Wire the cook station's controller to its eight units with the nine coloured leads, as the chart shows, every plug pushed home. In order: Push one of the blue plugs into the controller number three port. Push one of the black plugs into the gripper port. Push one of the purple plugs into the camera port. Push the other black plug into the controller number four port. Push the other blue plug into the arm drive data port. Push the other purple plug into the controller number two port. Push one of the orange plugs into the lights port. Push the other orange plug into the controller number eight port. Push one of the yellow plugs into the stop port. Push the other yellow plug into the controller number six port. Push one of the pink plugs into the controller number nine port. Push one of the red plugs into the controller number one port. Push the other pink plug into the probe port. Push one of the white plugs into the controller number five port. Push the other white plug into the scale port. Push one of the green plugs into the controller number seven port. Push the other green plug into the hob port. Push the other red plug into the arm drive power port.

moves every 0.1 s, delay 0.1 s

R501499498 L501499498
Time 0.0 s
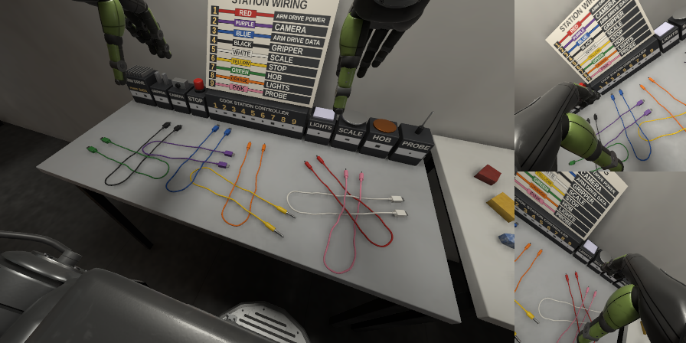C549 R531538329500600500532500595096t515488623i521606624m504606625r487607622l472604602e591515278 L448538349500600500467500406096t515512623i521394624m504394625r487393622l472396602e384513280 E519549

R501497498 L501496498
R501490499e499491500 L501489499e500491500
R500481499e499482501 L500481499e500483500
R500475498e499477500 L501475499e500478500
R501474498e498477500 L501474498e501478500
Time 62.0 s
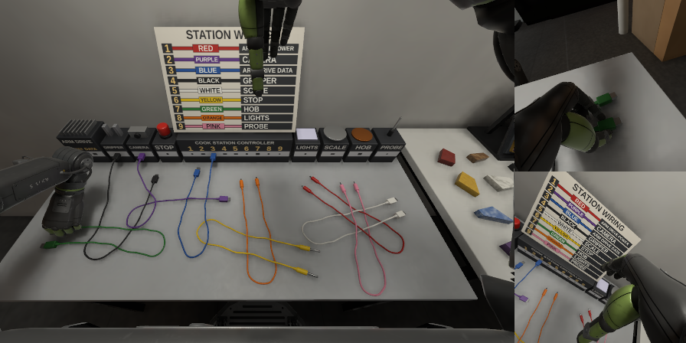C551 R499538334500600500500500600096t515488623i521606624m504606625r487607622l472604602e572514306 L356645315458591498495500600007t515469625i515439626m506456575r490460566l478461559e377567276 E500551

L501492499t502478492i503521491
L504482500500501500500i503520492m500500497r500500497l501499497
L509473501500503500500m500500497r500500497
L524474504500508500500m500500497r500500497l500500498
L540479507500513501500m500500497r500500497l500500498
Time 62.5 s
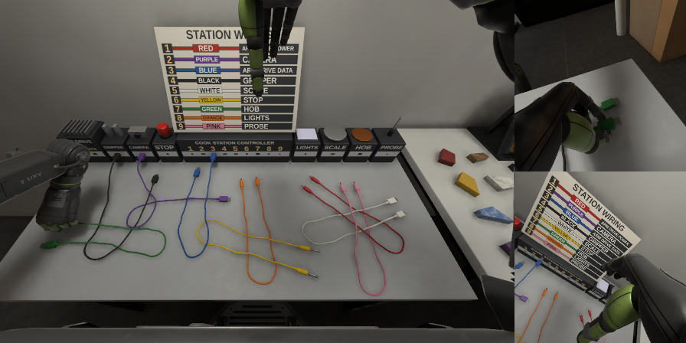C551 R499538334501600500500500600096t515488623i521606624m504606625r487607622l472604602e572514306 L359637315458591499498500600005t515468624i516441625m506456570r490460561l479460556e375564274 E500551

L549486510500515501500e505495511
L551490512500516500500m500500497r500499497l500499498e509492519
L551492511499516500500e513487525
L551492510499516500500t503479492m500500497l500499498e515484526
L551492510500516500500e519482529
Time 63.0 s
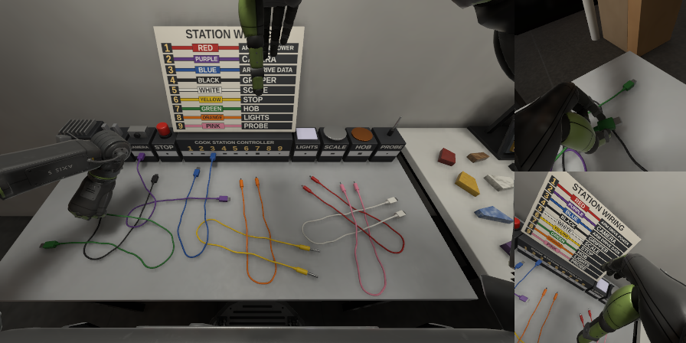C551 R499537334500600500500500600096t515488623i521606624m504606625r487607622l472604602e572514306 L385630322459590512527500596005t515468624i516441625m506456566r490459558l478459553e378560281 E500551

L551492511500517499500m500500497r500499499l500499498e524480532
L550492511500516499500e528480533
Re500500500 L550492510500516500500e530486530
L550492510500516500500m500499499r499499499e530493527
L550491510499516500500e535488527
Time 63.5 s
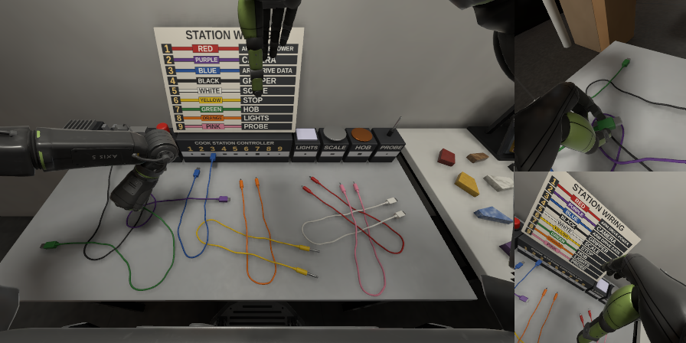C551 R499538334500600500500500600096t515488623i521606624m504606625r487607622l472604602e572514306 L412627328464590524556500583004t515467624i516440625m506456563r490458557l478458551e391550297 E500551

L550491511500517500500e536487525
L550492511500517500500e536494522
L550492511500516499500e539491520
L550492511500516499500e542486518
L549491511500517500500e542489515
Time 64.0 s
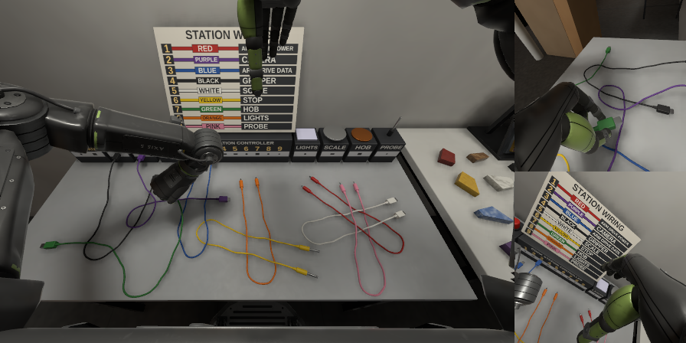C551 R499537334501600500500500600096t515488623i521606624m504606625r487607622l472604602e571514305 L439623335474591533578500562005t515467624i516440625m506455562r490458556l478458551e411545310 E500551

L543490513500517500500
L519488519501517500500
L490488524501516500500
L468494526500514499500
L458502525500511499500
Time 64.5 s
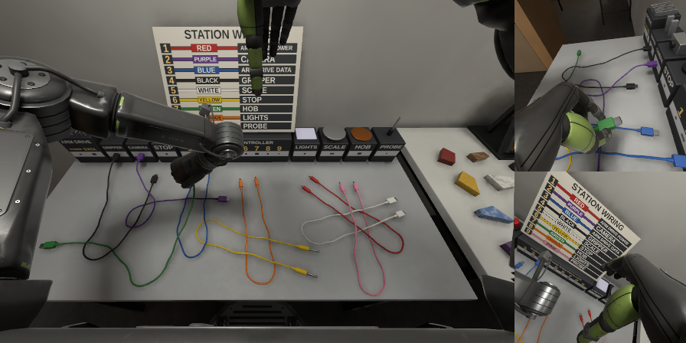C551 R499537334500600500500500600096t515488623i521606624m504606625r487607622l472604602e571514305 L449617346484591540593501536005t515467624i516440625m506455562r490458556l478458551e421539313 E500551

L459516522501508500500e471510490
L466529518501507500500
L474539514501506500500
L481542510501504500500e491534498
Re500501500 L489537505e496533499
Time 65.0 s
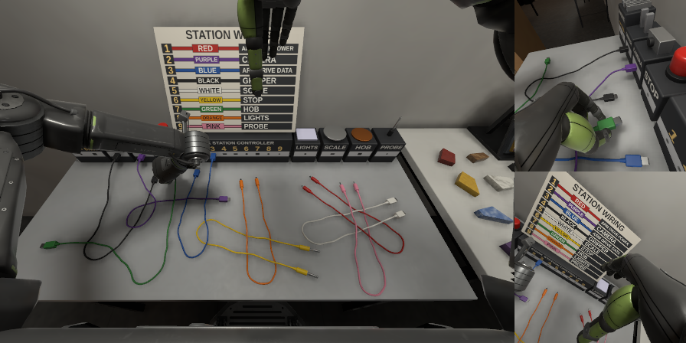C551 R499538334500600500500500600096t515488623i521606624m504606625r487607622l472604602e572514305 L431632357491591541598500522005t515467624i516440625m506455562r490458556l478458551e409544309 E500551

L494529500
L499518499
L501511498500500501500
L501505499
L501501499
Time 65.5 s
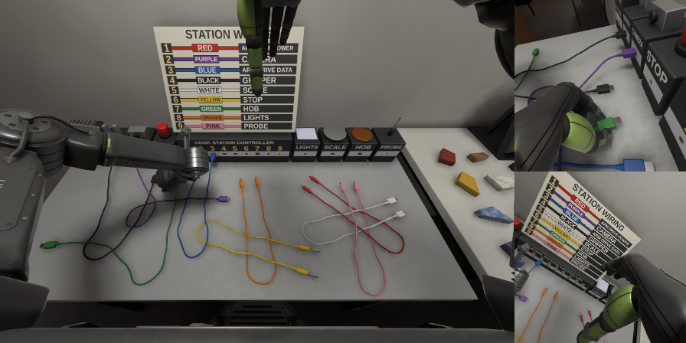C551 R499537334500600500500500600096t515488623i521606624m504606625r487607622l472604602e571514305 L429644357491591541598500521005t515467624i516440625m506455562r490458556l478458551e409555309 E500551

hold
hold
Lt502484495i503516494r500499500
Lt501495499i501505499r500499500
Lt500501500i500499500r500501500
Lt500503500i499497500r500501500
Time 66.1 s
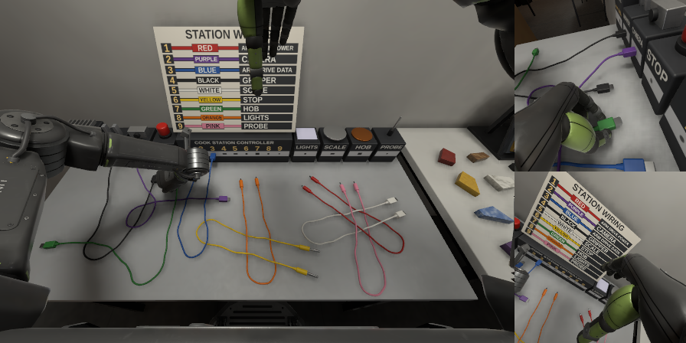C551 R499537334500600500500500600096t515488623i521606624m504606625r487607622l472604602e571514305 L429644358491591541598500521006t515468624i516440626m506455562r490457556l478458551e409556309 E500551

Lt500505500i499495500
Lt500506500i499493500m500501505r500501504l500502504
Lt500504500i500495500m500501504l500501503
Lm500501508r500501507l501502506
Lm500500505l501500503
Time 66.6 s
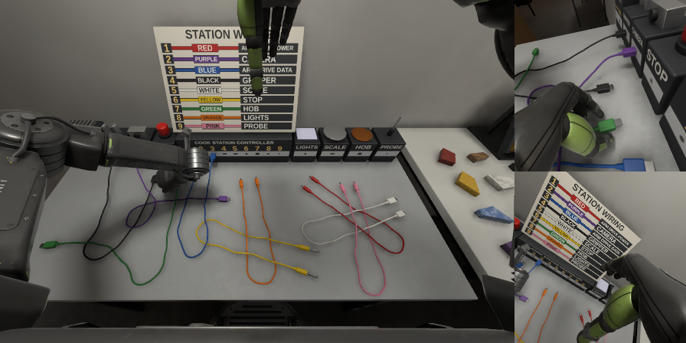C551 R499537334500600500500500600096t515488623i521606624m504606625r487607622l472604602e571514305 L429644358491591541598500521016t515475624i515432626m507456566r490459560l478459554e409556309 E500551

Lm500499504r500500504l500500503
Lm500500502r500500502l500500502
L500496499m500500502r500500502
L500491499m500500502
L501483499m500500502l501500501
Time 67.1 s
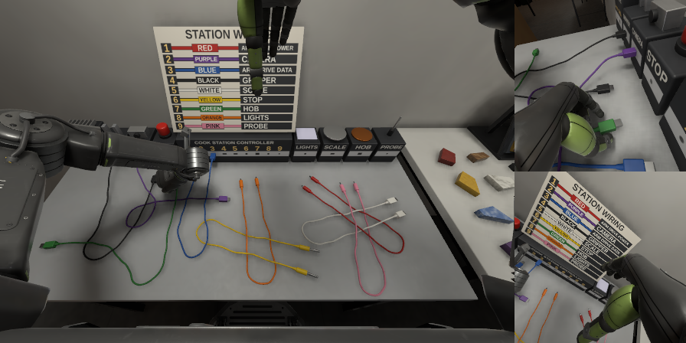C551 R499537334500600500500500600096t515488623i521606624m504606625r487607622l472604602e571514305 L429643357491591541598500521016t515475624i515432626m507456572r490460565l478460558e409555309 E500551

L501477499
L500483499l500501501
L501493499
hold
hold
L490495497500502500500
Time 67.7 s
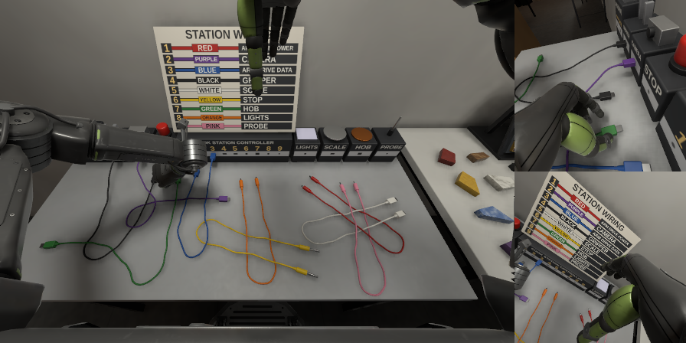C551 R499537334500600500500500600096t515488623i521606624m504606625r487607622l472604602e571514305 L429636358491591541598500521016t515475624i515432626m507456574r490460566l478461560e407551308 E500551

L477492495500505500500l501500500e474497485
L466493493501508500500e463499476
L462498492501510500500e463500473
L468504493501509500500e471503477
L479508495500507500500e481509482
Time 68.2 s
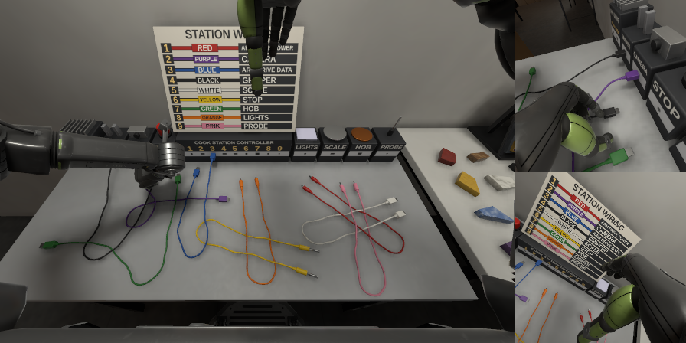C551 R499537334500600500500500600096t515488623i521606624m504606625r487607622l472604602e572514305 L416635355496591542599500510016t515475624i515432626m507456574r490460566l479461560e394550299 E500551

L491507497e489508490
hold
L501498499
hold
hold
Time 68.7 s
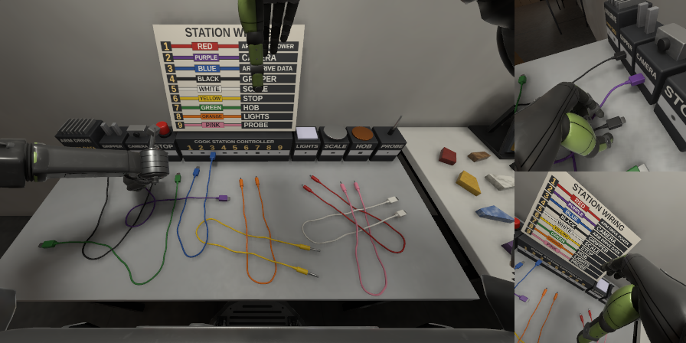C551 R499536334500600500500500600096t515488623i521606624m504606625r487607622l472604602e572513305 L411636354498591542600500504016t515475624i515432626m507456574r490460566l479461559e388551294 E500551

hold
hold
L501500499
hold
hold
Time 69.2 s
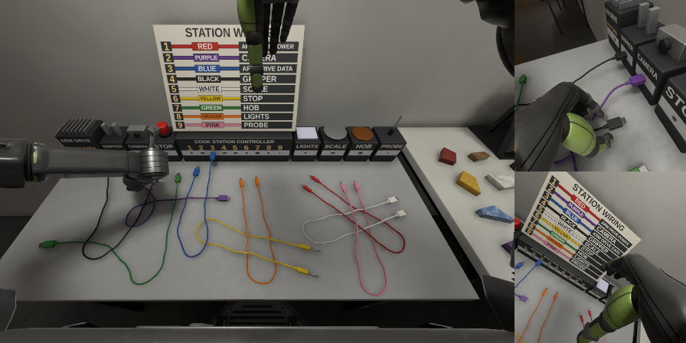C551 R499536334501600500500500600096t515488623i521606624m504606625r487607622l472604602e571513305 L411636354498591542600500504016t515475624i515432626m507456574r490460566l479461559e389552294 E500551

hold
L498501502501501500500
L496504505501502500500
L495507507500502500500
L496508508500502500500
L498510505
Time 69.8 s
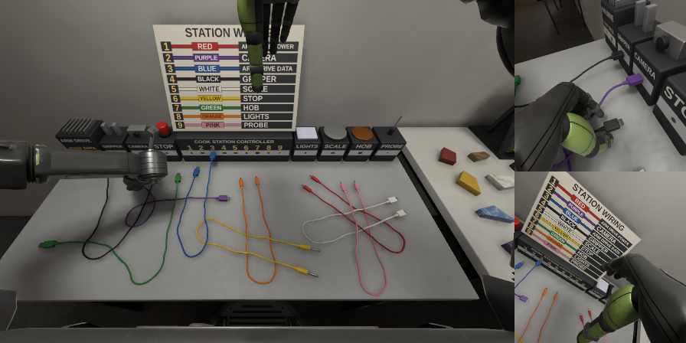C551 R499536334500600500500500600096t515488623i521606624m504606625r487607622l472604602e571513305 L409639357499591543600500502016t515475624i515432626m507456574r490460566l479461559e389553295 E500551

L499511502
L500508500
L501504499
L501502498
hold
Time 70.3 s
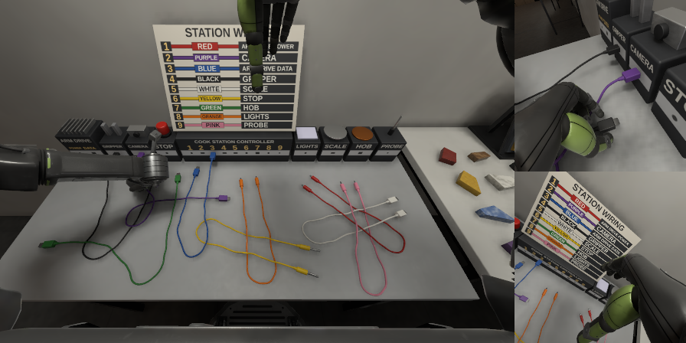C551 R499536334500600500500500600096t515488623i521606624m504606625r487607622l472604602e571513305 L408644358500590543600500501016t515475624i515432626m507456574r490460566l479461559e390556296 E500551

Li499500500
hold
Lt500495500i499505500
L501498499i500505500
L501497499i500506500
Lt500496500i501506500
Li501506500
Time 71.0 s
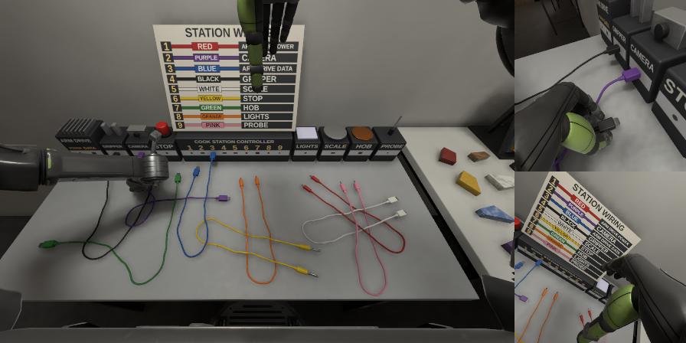C551 R499536334500600500500500600096t515488623i521606624m504606625r487607622l472604602e571513305 L408644358500590543600500501009t515470624i515436626m507456574r490460566l479461559e390555296 E500551

Lt500496500i501506500
L501498499t501492498i501509497r500500499
L501496499t502483495i503518494m500500497r500500497l500500498
L501492499t502476492i504524490l501500497
L502482499m500500497r500500497
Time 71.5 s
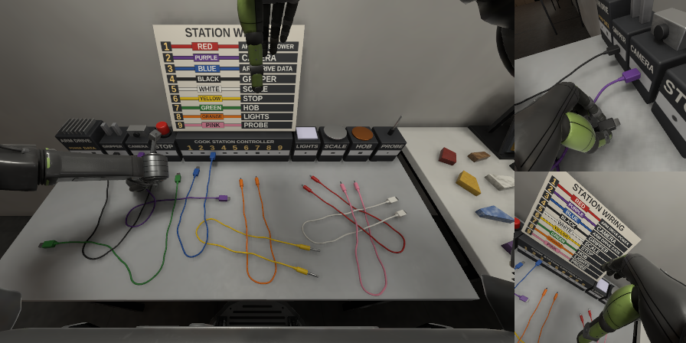C551 R499536334500600500500500600096t515488623i521606624m504606625r487607622l472604602e571513305 L408643358500590543600500501005t515469625i516441626m507456573r490460565l479461559e390555295 E500551

L505472498500501500500m500500497r500500497l501499497
L517467494500504500500t503477492m500500497
L530469488500507500500m500500497r500500497l500500498
L540476485500510501500m500500497l500500498
L544484483500511501500m500500497r500499497l500500498e512490511
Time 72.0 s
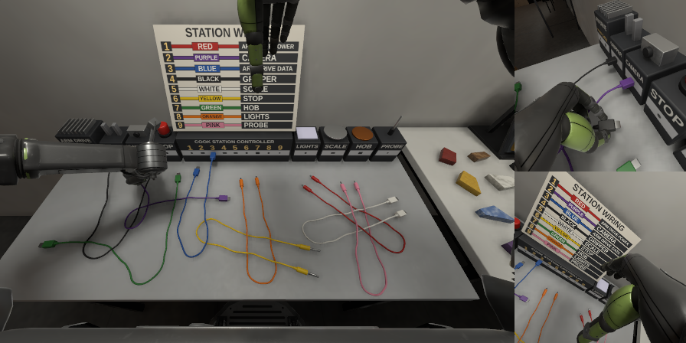C551 R499536334501600500500500600096t515488623i521606624m504606625r487607622l472604602e572513305 L415630356502591542600499495004t512468624i519442626m507456568r490460561l479460555e388549294 E500551

L546489481500511500500
L546492480500511500500m500500497r500499498l500499498
L546495478500511500500
L545497476500511500500
L545497475500511500500t506478492m500499499r500499499l500499499
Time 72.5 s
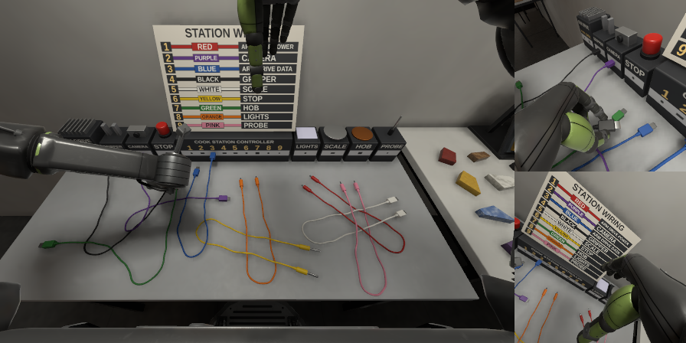C551 R499536334500600500500500600096t515488623i521606624m504606625r487607622l472604602e571514305 L439625346511590541597500475004t512468624i519442626m507456563r490459557l479460552e395546300 E500551

L544497479500510500500
L538498497499501500500
L531499518498492500500
L523501534498484500500
L515503543498480500500
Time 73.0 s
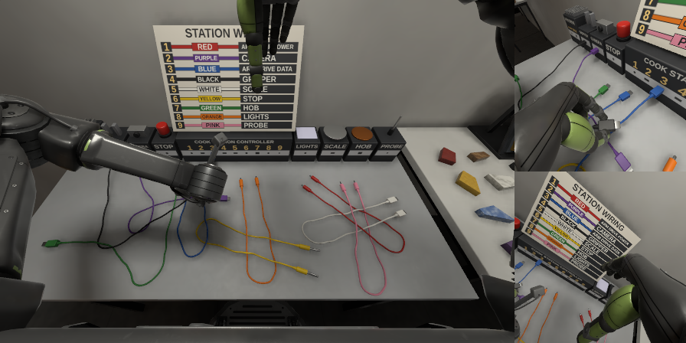C551 R499536334501600500500500600096t515488623i521606624m504606625r487607622l472604602e571513306 L460624342513591540595500469004t512468624i519441626m507455562r490458556l478459551e411549310 E500551

L512511544498480500500
L513519540499484500500
L514518530500491500500
L514511519500497500500
L509504509
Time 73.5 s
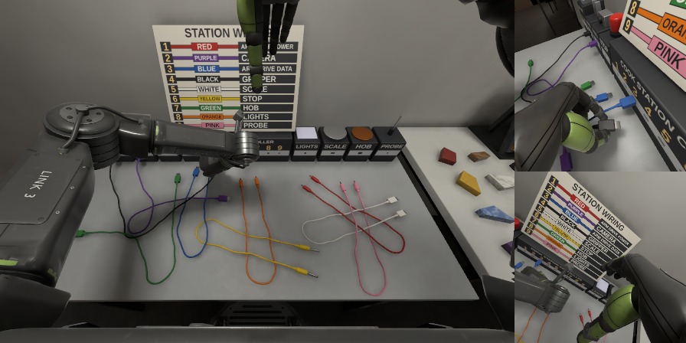C551 R499536334500600500500500600096t515488623i521606624m504606625r487607622l472604602e571513305 L468631363500592539600500499004t512468624i519441626m507455562r490458556l478459551e430557316 E500551

L503500502501500500500
hold
L499499499
hold
hold
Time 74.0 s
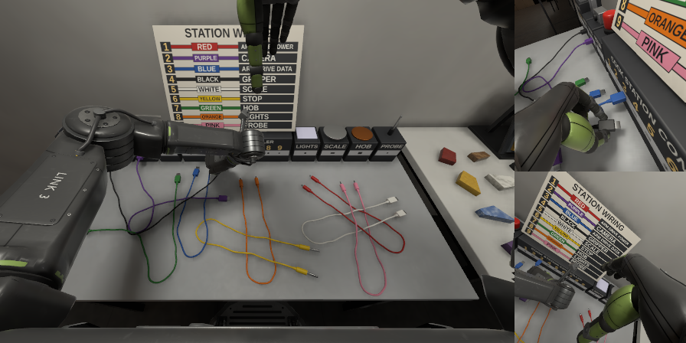C551 R499536334500600500500500600096t515488623i521606624m504606625r487607622l472604602e571513305 L470633365500592539600500499004t512467624i519441626m507455562r490458556l478459551e433559316 E500551

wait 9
Lt507478492r499499499
hold
hold
hold
hold
